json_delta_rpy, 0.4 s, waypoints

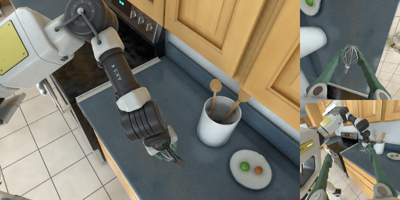R 447 -123 447, -10 99 -11, 99 10 -2, 124. L 593 325 175, 15 24 -96, -78 -56 -26, 42. Camera 594 -23 913, -10 61 -79, 99 16 -1

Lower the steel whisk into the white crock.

{"right": {"position": {"x": 0.0, "y": 0.2, "z": -0.1}}, "left": {"position": {"x": 65.5, "y": 27.4, "z": 78.1}, "rotation": {"roll": -2.9, "pitch": -14.4, "yaw": -2.9}, "grip": 0.27}}
